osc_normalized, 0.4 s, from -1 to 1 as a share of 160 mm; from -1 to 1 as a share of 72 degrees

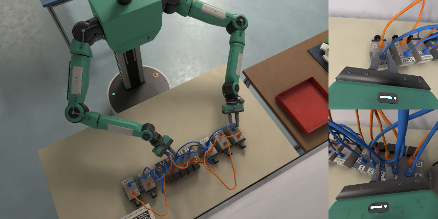R 786 -105 70, 75 36 -55, 43 -90 0, 14. L 785 278 72, 79 -28 -54, -31 -95 3, 24. Base. Camera 1056 -306 1389, -37 20 -91, 47 88 -1

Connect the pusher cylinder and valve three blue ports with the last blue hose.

[-0.414, -0.247, 0.248, -0.001, -0.003, 0.000, 0.49, -0.434, 0.057, 0.255, 0.006, 0.000, -0.014, 0.56, -0.003, -0.001, -0.001]
